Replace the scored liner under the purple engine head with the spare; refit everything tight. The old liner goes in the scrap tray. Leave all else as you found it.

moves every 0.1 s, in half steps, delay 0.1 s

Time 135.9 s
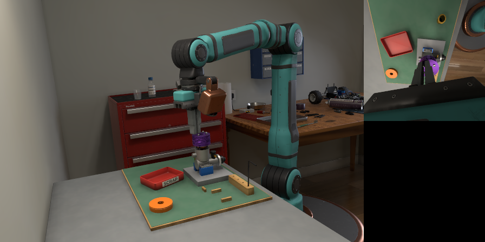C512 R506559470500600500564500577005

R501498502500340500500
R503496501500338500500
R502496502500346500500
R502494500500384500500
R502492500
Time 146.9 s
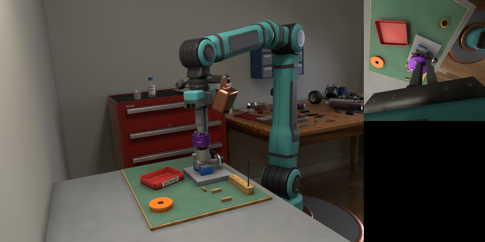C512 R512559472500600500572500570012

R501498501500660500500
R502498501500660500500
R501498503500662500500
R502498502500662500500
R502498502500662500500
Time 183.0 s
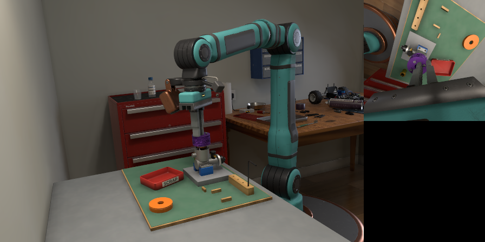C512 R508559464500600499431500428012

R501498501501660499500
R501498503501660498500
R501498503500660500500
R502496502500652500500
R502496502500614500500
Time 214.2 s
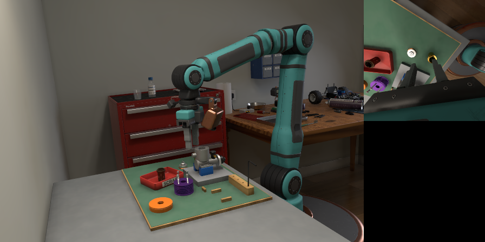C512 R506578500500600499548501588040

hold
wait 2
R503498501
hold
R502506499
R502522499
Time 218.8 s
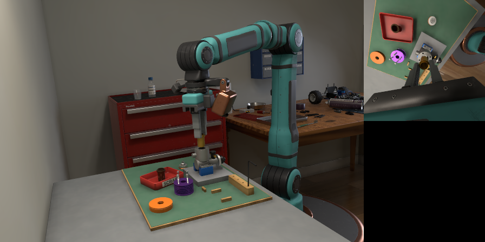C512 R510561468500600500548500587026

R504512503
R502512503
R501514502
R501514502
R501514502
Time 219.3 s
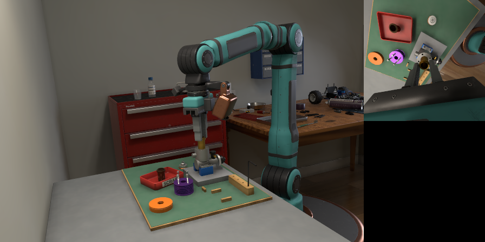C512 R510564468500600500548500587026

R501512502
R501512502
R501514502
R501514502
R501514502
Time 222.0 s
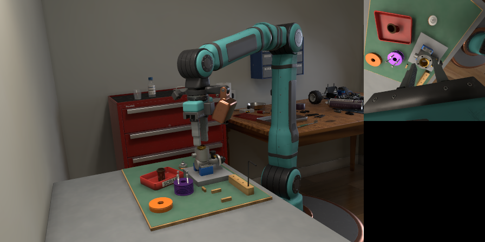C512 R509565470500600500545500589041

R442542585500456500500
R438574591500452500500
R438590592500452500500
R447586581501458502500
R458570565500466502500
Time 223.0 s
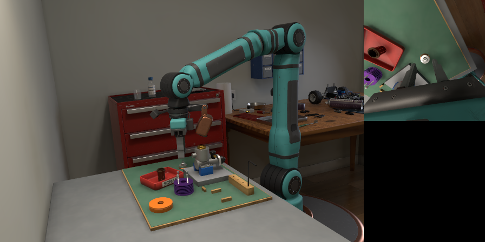C512 R494583491500600500508500600041

hold
R502518502
R502540504
R502558504
R502562502
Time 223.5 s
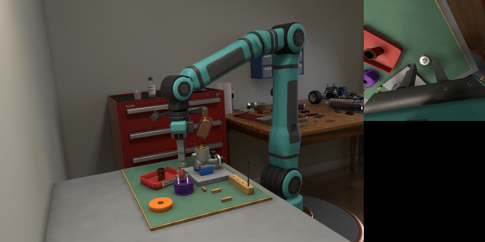C512 R494587492500600500508500600041

R502544502
R502526500
hold
hold
hold
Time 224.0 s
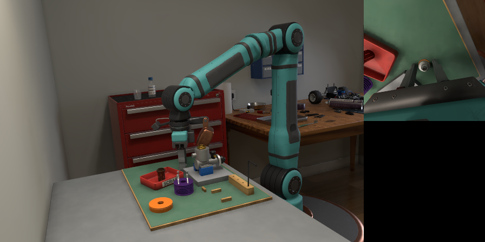C512 R494593492500600500508500600041

R500500502500500500486
hold
hold
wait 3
R504476498
R507452493
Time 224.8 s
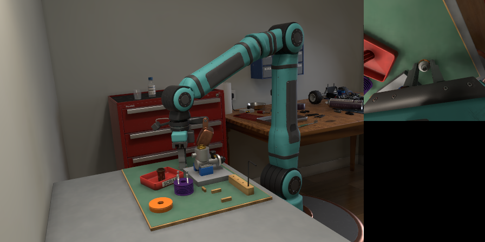C512 R494593492500600500508500600029

R518418476
R531394459
R542380442
R549374430
R558390417
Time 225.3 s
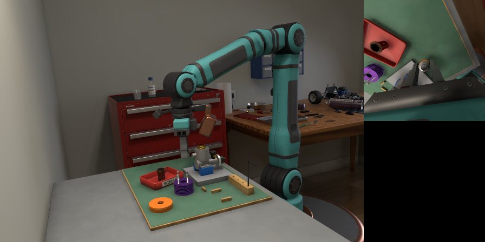C512 R499577485500600500508500600029

R563414411
R560456417
R551488432
R535506455
hold
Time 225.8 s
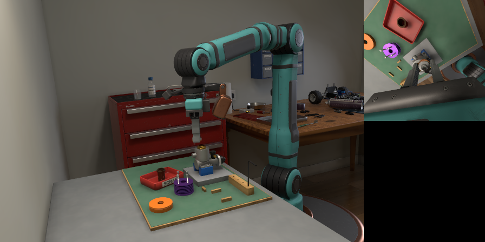C512 R509566470500600500508500600029

hold
hold
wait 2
R500502500
R500508500
R500510500
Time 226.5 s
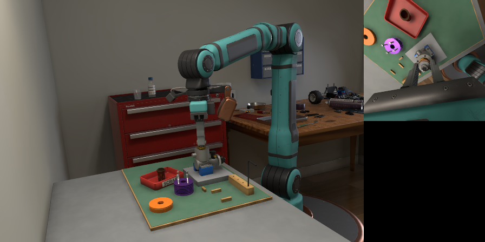C512 R510567468500600500508500600029

R500510502
R500506502
R498502502
R500500500
hold
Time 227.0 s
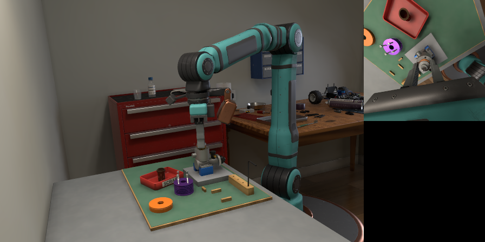C512 R510568468500600500508500600029

R504500500
hold
R504500502
R504500504
R502500504
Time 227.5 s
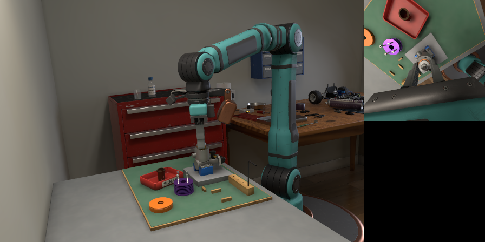C512 R510569468500600500508500600029

R500498504
R498498502
hold
hold
hold
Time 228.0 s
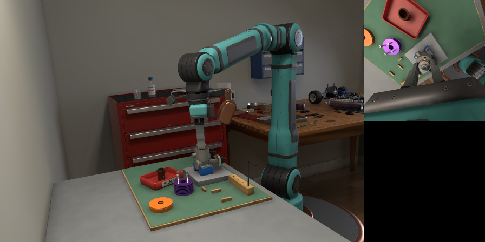C512 R510569468500600500508500600029

R502498500
hold
hold
R502498502500500500511
hold
R500498502
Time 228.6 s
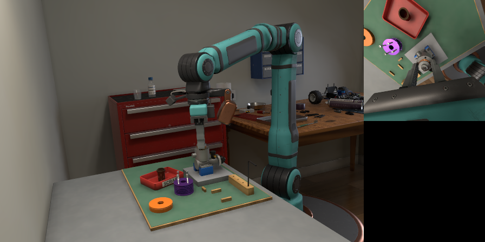C512 R510569468500600500508500600040

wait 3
R502498502
hold
hold
R502476502
R502452502
R500422500
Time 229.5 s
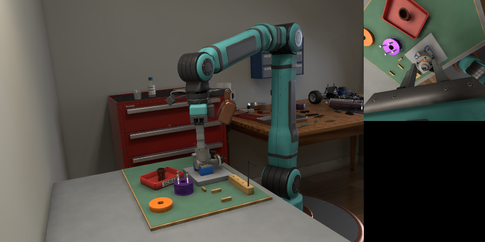C512 R510567468500600500508500600040

R498410494
R482428469
R463462439500500500530
R447510414
R438552403
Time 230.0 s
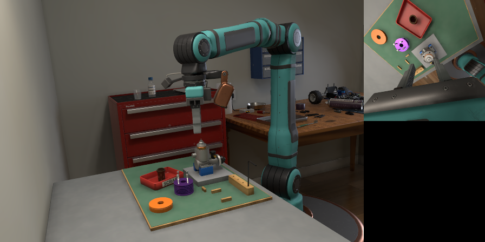C512 R506556461500600500508500600069

R442586406
R449604418
R461600435
R470582452
R482552471
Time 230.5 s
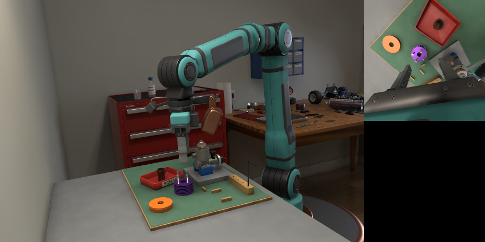C512 R496573446500600501508499600070

hold
hold
hold
hold
R502516502
R502534502
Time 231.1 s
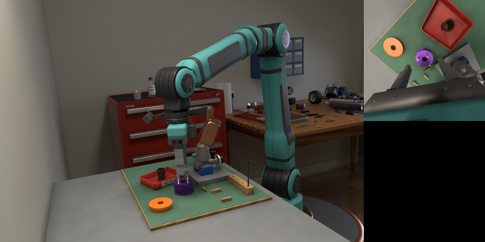C512 R495577444500600500508500600070

R502554502
R500564502
R500564502
R502556502
R502538502
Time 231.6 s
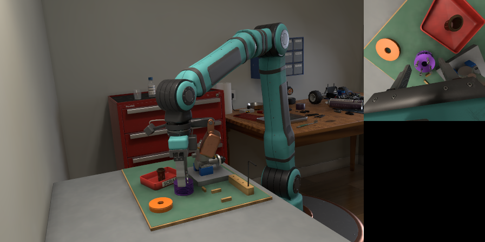C512 R495587444500600500508500600070

hold
hold
hold
hold
R500498502500500500475
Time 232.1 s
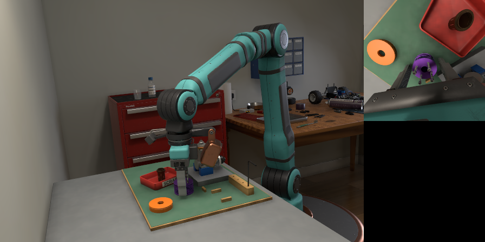C512 R495591444500600500508500600070

hold
hold
hold
hold
hold
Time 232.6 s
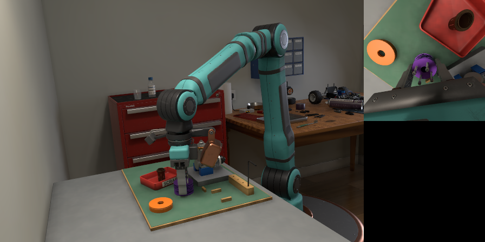C512 R495591444500600500508500600053

R500484502
R502472502
R502450504
R504430506500498500500
R512408519500492500500
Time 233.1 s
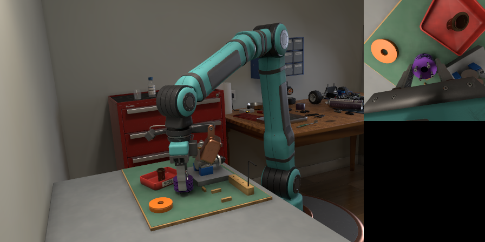C512 R495586444500600500508500600053

R521390534500486500500
R534374554500478500500
R543364568500474500500
R548360575500470500500
R549366581500468500500
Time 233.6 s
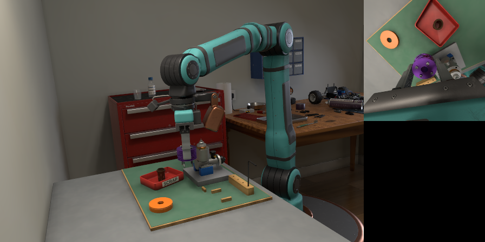C512 R501564453500600500495500600053

R552402585500466500500
R552446585500466500500
R543496571500472500500
R531530551500480500500
R518536527
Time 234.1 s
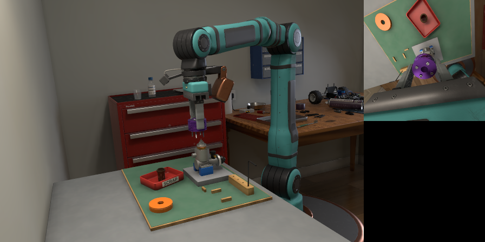C512 R509554467500600500475500597053

hold
R505508505
hold
hold
hold
R501500502
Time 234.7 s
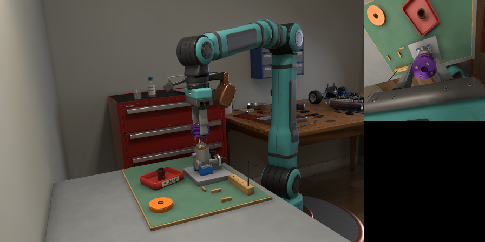C512 R510558468500600500473500596053

R501504502500502500500
R501508502
R502510501
R502510501500502500500
R502510501
R501510502
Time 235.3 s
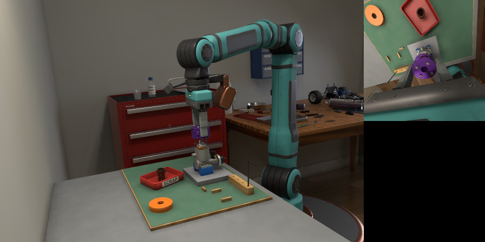C512 R510559468500600500474500597053

R501510502
R501512502
R501512502
R501512502
R501512502
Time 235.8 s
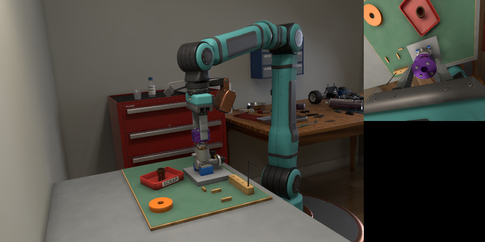C512 R510562468500600500474500597053

R502510501
R502510501
R502508501
R500498500
hold
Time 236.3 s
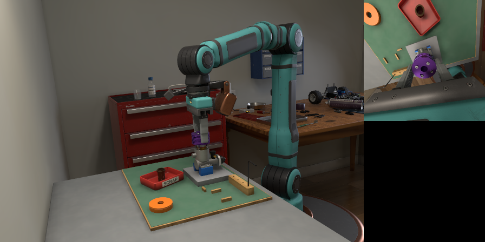C512 R510564468500600500474500597054

hold
hold
hold
hold
hold
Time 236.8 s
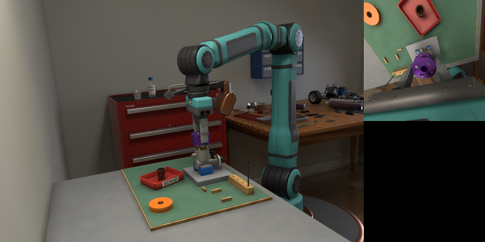C512 R510564468500600500474500597054

R500500500
R500504500
R500506500
R502498501
hold
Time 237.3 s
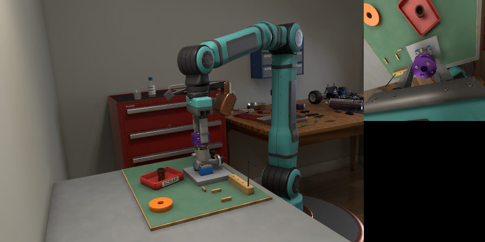C512 R510564468500600500475500597054

hold
hold
hold
hold
hold
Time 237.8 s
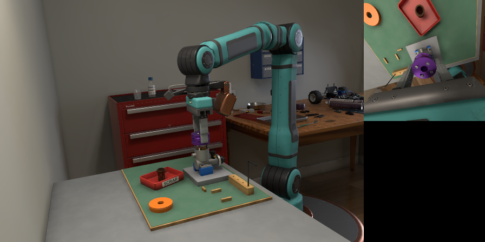C512 R510564468500600500475500597054

R498498499
hold
hold
R499498498
R501498498
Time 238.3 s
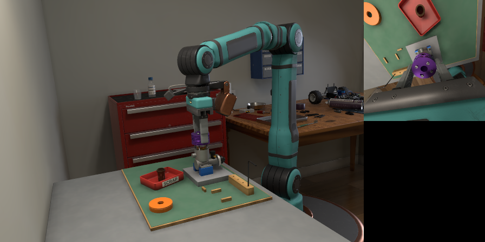C512 R510564468500600500475500597054

R502498499
R504500501
R503498503
R503498505
R501498504
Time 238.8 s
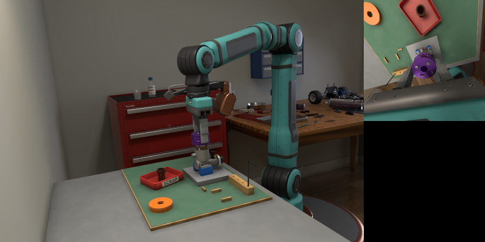C512 R510564468501600499474501596054

R498498506
R498498501
hold
hold
hold
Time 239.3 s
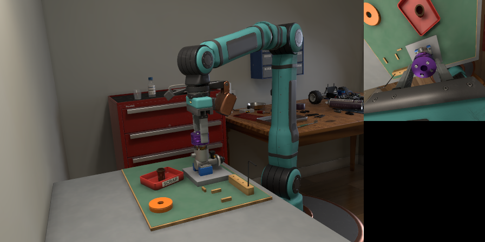C512 R510564469501600500475500597054

R499498502
hold
hold
hold
hold
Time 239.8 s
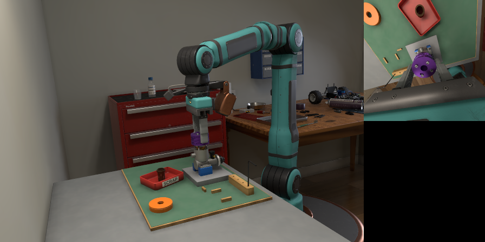C512 R510564469501600500475500597054

hold
R498500499
hold
R499500498
R501500496
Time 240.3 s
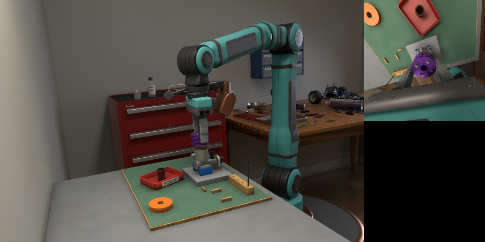C512 R510564468500600500475500597054

R503500497
R505500497
R504500499
R506500501
R503500503
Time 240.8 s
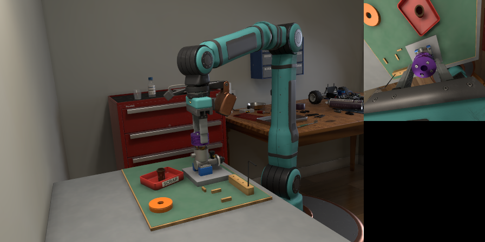C512 R510564468500600501475499597054

R501500504
R499500504
hold
R498500501
hold
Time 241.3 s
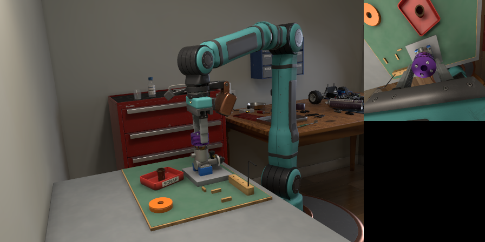C512 R510564469500600500475500597054

hold
hold
R500502500
R500504500
R500506500
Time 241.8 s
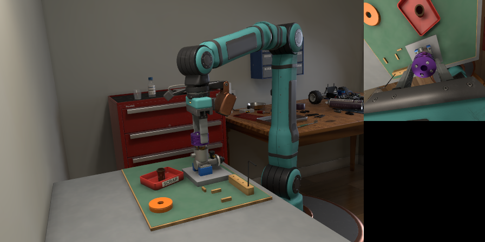C512 R510564468501600500475500597054

R501496502500500500500
R499496504
hold
hold
R499496502499500502500
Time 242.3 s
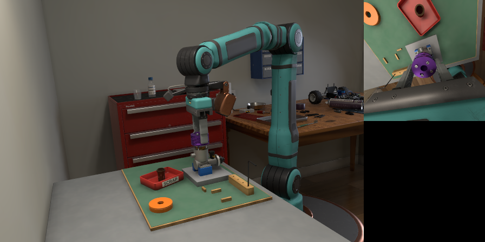C512 R510564468501600500475500597054

hold
hold
hold
hold
hold
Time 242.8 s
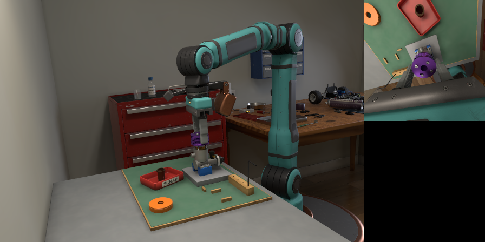C512 R510564468501600500476500597054

hold
hold
hold
hold
hold
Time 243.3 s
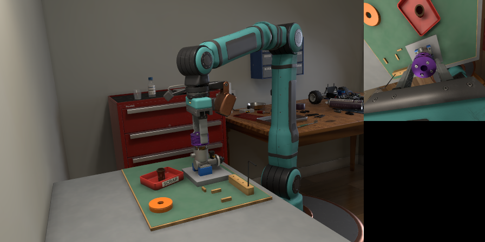C512 R510564468501600500476500597054

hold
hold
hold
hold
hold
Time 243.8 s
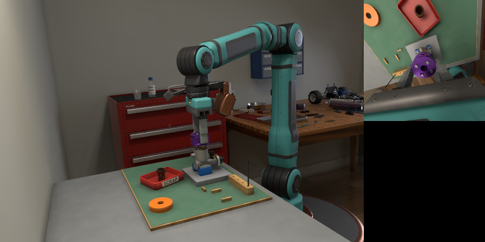C512 R510564468501600500475500597054

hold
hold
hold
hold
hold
